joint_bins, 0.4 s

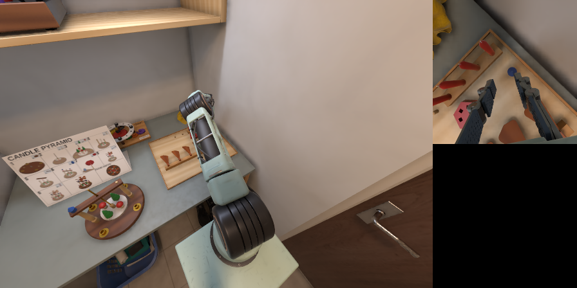R joints 9 74 -31 53 39 41 -9, 722 -295 82, 29 -16 -94, -51 -86 -1, 39. Torso joints 434. Base. Camera -13 93 788, 56 -35 -75, -53 -85 0

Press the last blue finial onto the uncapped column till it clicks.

138 142 125 102 128 138 131 72 128 128 128 128
